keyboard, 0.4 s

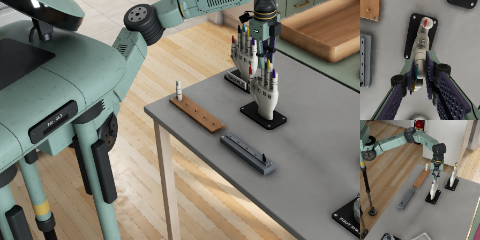R 194 830 1419, 1 100 1, 67 -1 74, 16. Base. Camera 1034, -4 59 81, 100 7 0

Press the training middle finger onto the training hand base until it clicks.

> d1 r8 x8
